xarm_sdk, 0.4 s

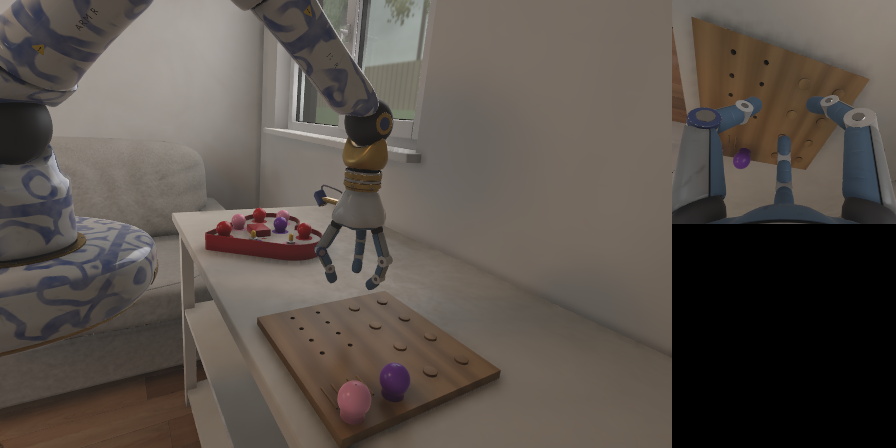R 543 -77 101, 1 1 -100, 100 -5 1, 58, tips 0 -37 146, 32 19 147, -32 19 146. Camera 287 -603 352, 36 89 -27, 93 -36 8
arm.set_servo_cartesian([542.6, -77.4, 101.2, 179.6, -0.6, 86.9])
arm.set_gripper_position(348)
arm.move_thumb(0.0, -36.7, 146.4)
arm.move_index(32.1, 18.8, 146.6)
arm.move_middle(-32.2, 18.8, 146.3)

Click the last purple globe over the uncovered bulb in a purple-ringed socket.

arm.set_servo_cartesian([534.8, -180.1, 100.5, 179.6, -0.2, 82.9])
arm.move_thumb(0.0, -36.3, 146.3)
arm.move_index(32.2, 18.8, 146.5)
arm.move_middle(-32.4, 18.8, 146.3)
